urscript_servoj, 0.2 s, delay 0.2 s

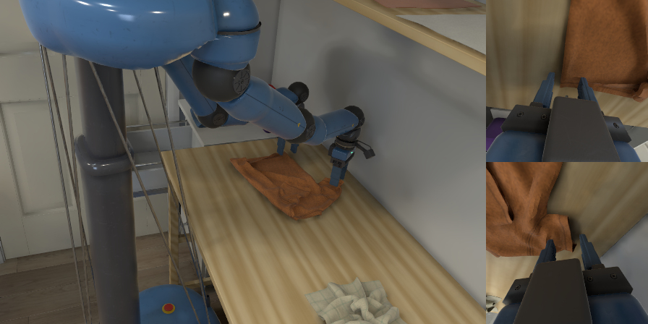R joints -22 48 35 0 -86 -101, 632 4 814, -5 -3 -100, 84 54 -5, 48. L joints 1 24 77 0 -104 -92, 568 227 813, -6 0 -100, -100 0 6, 47. Torso joints 664. Base. Camera -290 -1008 1665, 41 75 -52, 89 -44 7
servoj([-0.3811, 0.8416, 0.6032, -0.0063, -1.4988, -1.7585]) # right
rq_move(124) # right
servoj([0.0251, 0.4184, 1.3470, 0.0029, -1.8215, -1.5978]) # left
rq_move(127) # left
set_torso([0.664])
set_base([0.000, 0.000, 0.0000])

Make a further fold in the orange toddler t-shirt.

servoj([-0.3841, 0.9004, 0.4239, -0.0141, -1.3787, -1.7571]) # right
servoj([0.0248, 0.4153, 1.2945, 0.0028, -1.7629, -1.5976]) # left
set_base([0.000, 0.000, 0.0001])
